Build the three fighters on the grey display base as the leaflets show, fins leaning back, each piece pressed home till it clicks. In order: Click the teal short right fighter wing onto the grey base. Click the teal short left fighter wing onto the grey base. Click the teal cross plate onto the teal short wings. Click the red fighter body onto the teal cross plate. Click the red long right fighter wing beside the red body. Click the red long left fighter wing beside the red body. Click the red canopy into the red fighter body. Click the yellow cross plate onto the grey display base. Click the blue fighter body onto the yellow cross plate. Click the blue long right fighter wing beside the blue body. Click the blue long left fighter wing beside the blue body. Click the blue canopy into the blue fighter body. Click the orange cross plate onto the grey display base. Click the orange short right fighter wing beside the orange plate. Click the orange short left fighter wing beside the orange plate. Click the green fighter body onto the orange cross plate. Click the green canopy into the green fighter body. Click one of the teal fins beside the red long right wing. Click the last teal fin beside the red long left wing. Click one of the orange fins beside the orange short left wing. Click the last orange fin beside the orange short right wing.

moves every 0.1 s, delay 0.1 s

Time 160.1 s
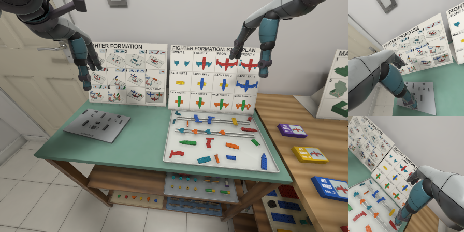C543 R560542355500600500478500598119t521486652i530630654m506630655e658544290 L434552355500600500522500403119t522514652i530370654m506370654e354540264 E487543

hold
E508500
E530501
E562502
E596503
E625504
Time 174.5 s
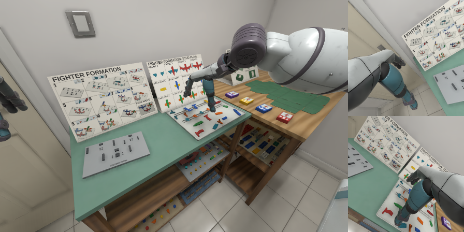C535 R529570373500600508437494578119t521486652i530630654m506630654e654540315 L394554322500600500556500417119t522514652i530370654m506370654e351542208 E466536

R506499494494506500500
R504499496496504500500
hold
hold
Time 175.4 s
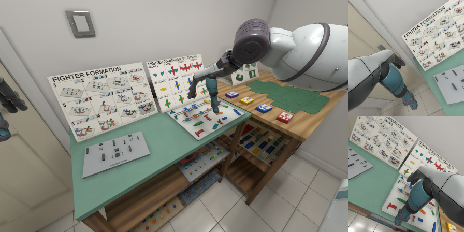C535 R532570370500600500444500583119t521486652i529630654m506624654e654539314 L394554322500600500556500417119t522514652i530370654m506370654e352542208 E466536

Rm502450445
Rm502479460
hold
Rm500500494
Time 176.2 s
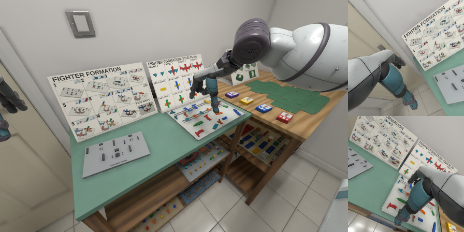C535 R532569370500600500444500583083t522486652i522626654m508554593e654539314 L394554321500600500556500417119t522514652i530370654m506370654e351542207 E466536

R510495520498511503500t500501500i499499500 L493500469
R514499527498516504500t500504501i499495500 L491500461
R515500530498519506500t500507501i500493500 L489500455
R514500530498521507500t500509501i500493499 L488499450
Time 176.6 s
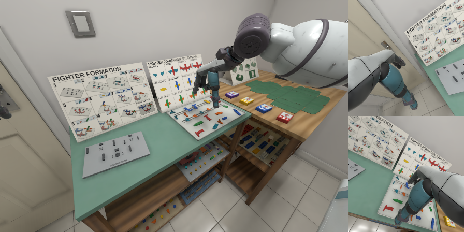C535 R535567378496600497455500590080t522488652i521621655m508554593e654539314 L391554309500600501556501417119t522514652i530370654m506370654e350543195 E466536

R513500528498521507500t500511501i500494499 L488500448e501497440
R513502526499521507500t500511500i500493499 L488499447e505494438
R513504525500522507500t500511500i500492500 L488500447
R511508522500523507500t500511500i500490497 L488499449
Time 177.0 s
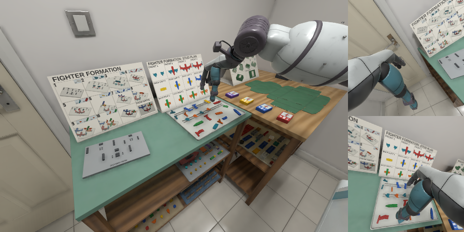C535 R541567390484599497484501599063t522500653i521612655m508554593e654539314 L387554288499600501556501417119t522514652i530370654m506370654e350542170 E466536

R510511520501522507500t500509498i501489491 L488499451
R509516517502522507500t500510492i502489486 L490500457
R508519515502522507500t501511486i502490484 L492500463
R507522512503522507500t502511482i502491489 L494500472
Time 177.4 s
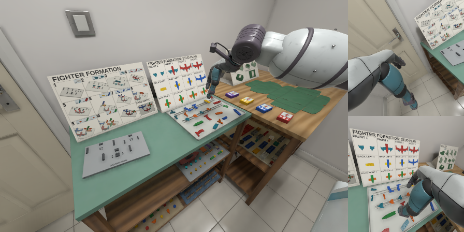C535 R545571399473596504516500599042t522513651i523597646m508554593e654539313 L382554267499600501556501417119t522514652i530370654m506370654e356541145 E466536

R506524510503522506500i502491495 L495499481
R505525508504522506500t501507493i501491499 L497500489
R503527507504522506500t500508498i501490500
R502529505505522506500t500510499i501494499
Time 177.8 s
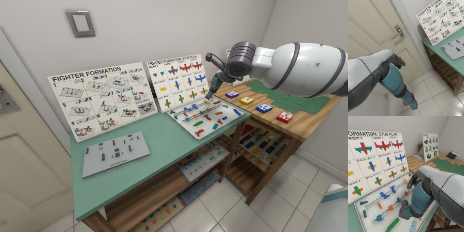C535 R547580404467593517546500589025t524524634i525586636m508554593e654541314 L380554258500600501556501417119t522514652i530370654m506370654e361540133 E466536

R502532503505522505500i501494500
R501534502505522504500t500506500
R500536501505521504500t500507500i500497500
R500536501505516503500t500499500i500497499m500500499
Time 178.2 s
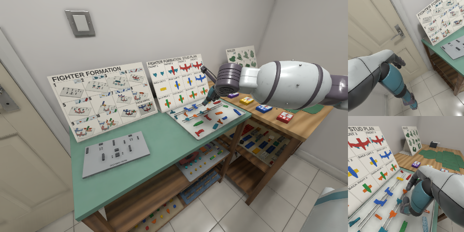C535 R548592406467588534571499570011t524535633i526578636m508554593e650545319 L380554258500600500556501417119t522514652i530370654m506370654e361540133 E466536

R500534500503511501500t500497500i500499500m500501500
R500528500501506500500t500499500m500501500
R500521500t500503500m500500501
R500512500t500505500
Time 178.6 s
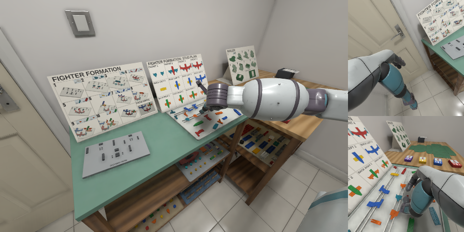C535 R548606407471585543582499557011t524534633i526576636m508555593e646552323 L380554258500600500556500417119t522514652i530370654m506370654e361540133 E466536

R499505499500500500500t500502499i500497499m500499500
Rt501506497i501493497m500500496
R500500500t500501500i500501500m500500499
Rt500501501i500503501m500500501
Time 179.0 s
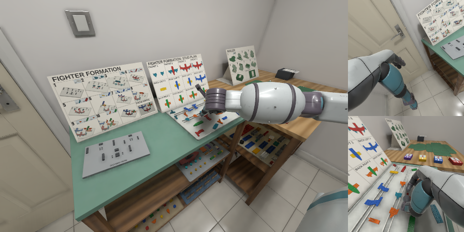C535 R548609407471585544583499556004t524539633i527574635m508554592e646553324 L380554258500600500556501417119t522514652i530370654m506370654e361540133 E466536

Rm500500502
hold
hold
hold
R497501504
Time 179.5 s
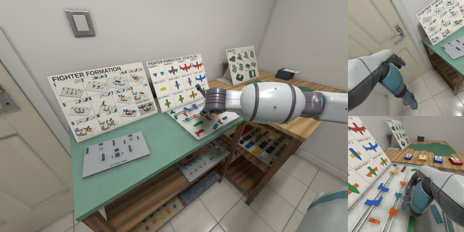C535 R548609407471585544583499556005t524540634i527577636m508554593e646553324 L380554258500600500556500417119t522514652i530370654m506370654e361540133 E466536

R494501508501499500500
R492504510
R492505509501499500500
R494506506
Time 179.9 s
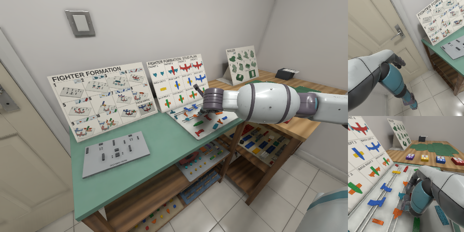C535 R546610410471585544582498557005t524540634i527577636m508554593e644555325 L380554258500600500556500417119t522514652i530370654m506370654e361540133 E466536

R497506504
R499505502
R499503502
R499502501
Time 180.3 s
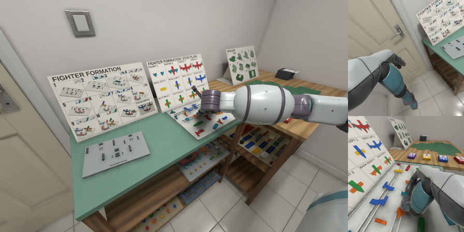C535 R545612411471585544582498558005t524540634i527577636m508554593e642557327 L380554258500600500556501417119t522514652i530370654m506370654e361540133 E466536

hold
hold
Rt500503500i500498500
Rt500506500i500495500
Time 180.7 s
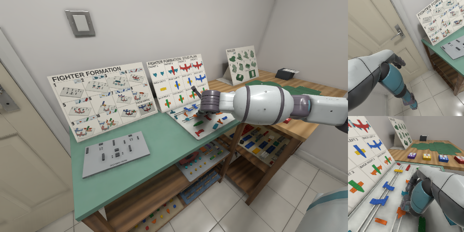C535 R544613412471585544582498557005t524540633i527577636m508554593e642557327 L380554258500600500556501417119t522514652i530370654m506370654e361540133 E466536

Ri500495500
Rt500504500i501495500
Rt500500499i500498498
Rt500502498i501496497m500500497
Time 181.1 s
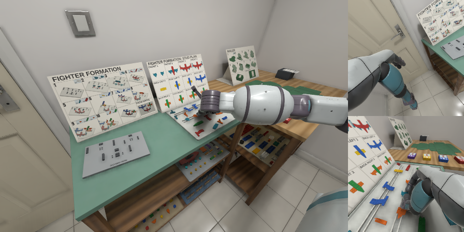C535 R544613412471585544582498557000t524544634i527574637m509554593e642557327 L380554258500600500556501417119t522514652i530370654m506370654e361540133 E466536

Rt500503497i500495496m500499496
Rt501505498i501495498
Rm500500496
Rm500500496
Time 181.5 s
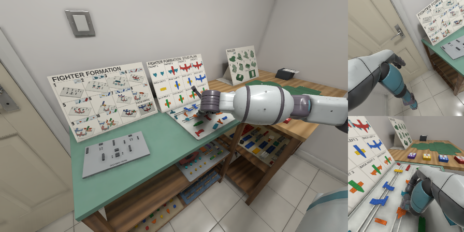C535 R544613412471585544582498557000t524543634i527573636m509553589e642557327 L380554258500600500556500417119t522514652i530370654m506370654e361540133 E466536

Rm500500496
R500499500m500500496
R500493500
R499484499m500500496
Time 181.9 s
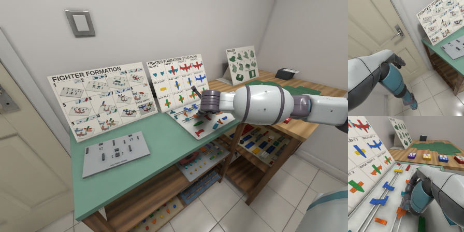C535 R544612411471585544582498558000t524543634i527573636m509554584e642557327 L380554258500600500556500417119t522514652i530370654m506370654e361540133 E466536

R494476496500498500500
R487472491500496500500m500501497
R477474483500493500500
R467479476500491500500
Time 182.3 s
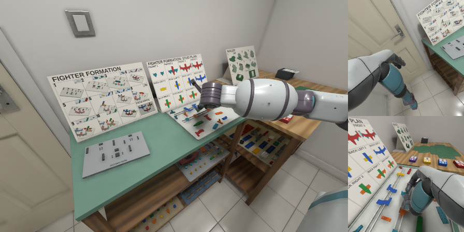C535 R541602409469585543580498560001t524543634i527573636m509554580e642556327 L380554258500600500556500417119t522514652i530370654m506370654e361540133 E466536

R460486472500489500500m500501499
R458491470500487500500
R458496469499485500500
R458499469499484500500
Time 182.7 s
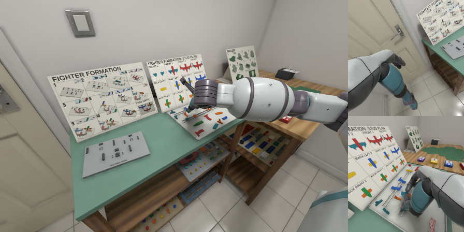C535 R524597397463585538568498573001t524543634i527573636m509556579e638559331 L380554258500600500556500417119t522514652i530370654m506370654e361540133 E466536

R457500469499483501500e488509509
R457500470500482501500e487507509
R457500470500481501500e486507509
R457500470499481501500e483509510
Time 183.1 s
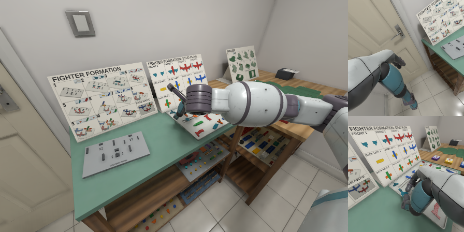C535 R506597383455585527549498587001t524543634i527573636m509556579e632563335 L380554258500600500556500417119t522514652i530370654m506370654e361540133 E466536

R457500469499481501500e483510510
R457501470499481501500e480510511
R457500470499481500500
R457500470500481500500
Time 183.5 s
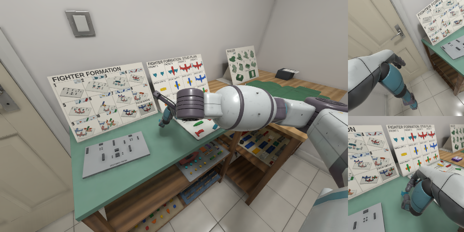C535 R487597370449585513524499597001t524543634i527573636m509556579e624568340 L380554258500600500556500417119t522514652i530370654m506370654e361540133 E466536

R456500470500481501500
R456501470499482501500e472512512
R456500469499483501500e469511513
R456500469499483501500e466513512
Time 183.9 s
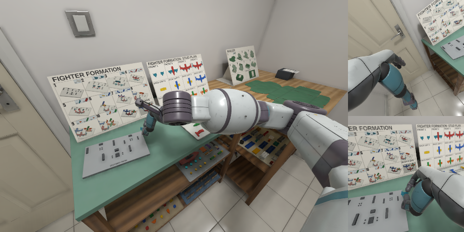C535 R469597357448585499497499600001t524543634i527573636m509556579e612574345 L380554258500600500556500417119t522514652i530370654m506370654e361540133 E466536

R456502470499485500500e463514513
R457504470499486500500e461513512
R459509471500488501500e462516508
R463514474500490501500e466517505
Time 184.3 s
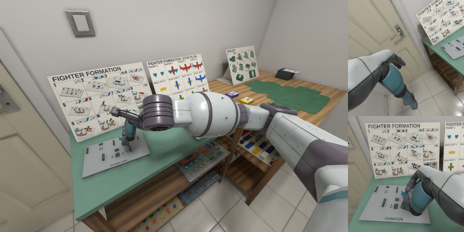C535 R451598343449585487476500597001t524543634i527573636m509556579e596579351 L380554258500600500556500417119t522514652i530370654m506370654e361540133 E466536

R472520481500493501500e476516501
R482523488500495501500
R492522494
R498518498
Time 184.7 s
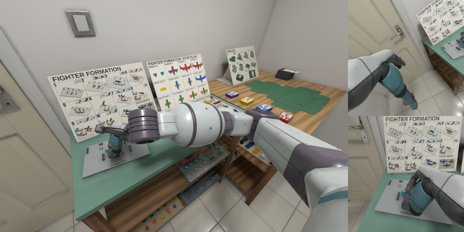C535 R440607336450585483467500594001t524543634i527573636m509556579e585586352 L380554258500600500556500417119t522514652i530370654m506370654e361540133 E466536

R501510500
hold
hold
hold
hold
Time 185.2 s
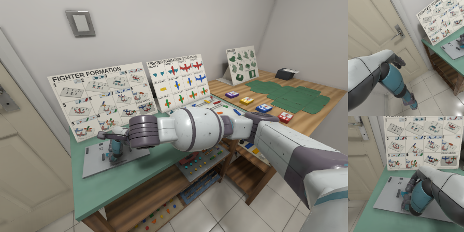C535 R440610336450585483467500594001t524543634i527573636m509556579e586589350 L380554258500600500556500417119t522514652i530370654m506370654e361540133 E466536

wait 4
R500503499497493498500
R500506498495487498500
R500505499496490499500
R500504499
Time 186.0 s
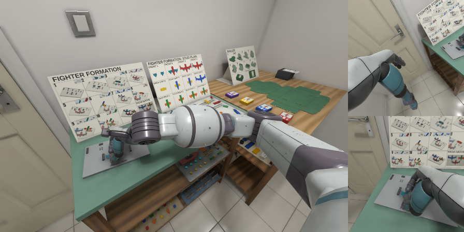C535 R441612335454585474457504590001t524543634i527573636m509556579e588587351 L380554258500600500556501417119t522514652i530370654m506370654e361540133 E466536

R500504499
R500504500
R501503500
R501502499
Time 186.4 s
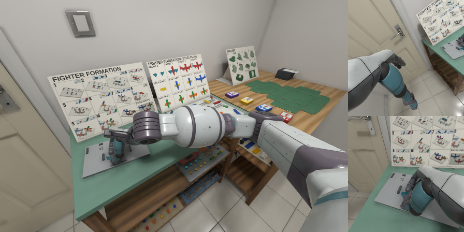C535 R441613335454585473456505589001t525543634i527573636m509556579e589587350 L380554258500600500556501417119t522514652i530370654m506370654e361540133 E466536

R500502499
R499502500
hold
R500502501
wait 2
R500502500
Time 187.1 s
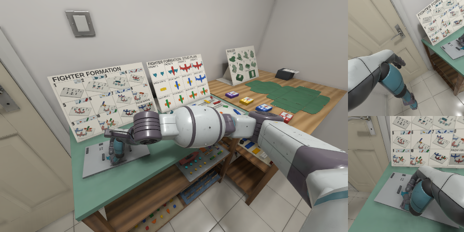C535 R441613335454585473456505590001t525543634i527573636m509556579e589588350 L380554258500600500556501417119t522514652i530370654m506370654e361540133 E466536

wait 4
R500501500t500507496i501495497
Rt500505497i501496498
R500500500t500502499i500498499
Rt500499500i500501500
R500495500e499494503
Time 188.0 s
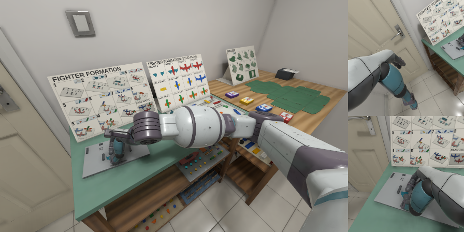C535 R441613335454585473456505590001t525543634i527573636m509556579e589588350 L380554258500600500556500417119t522514652i530370654m506370654e361540133 E466536

R500491500t500498500
Rt500499500i500502500m500499503
R500497500501500499500i500501500m500499507
R499499500504500493500t499500500m500498509
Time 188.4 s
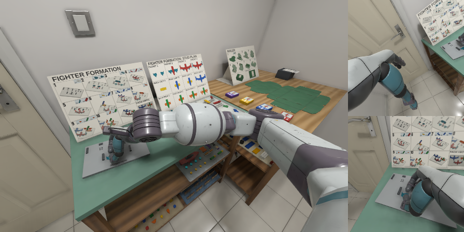C535 R441611335454585473456505590003t525541634i527575636m509555581e589585351 L380554258500600500556501417119t522514652i530370654m506370654e361540133 E466536

R499498500507500487500m500499509
R498498499509500484500m500500507
R498499499510500483500
R499499499511500482500e458484511
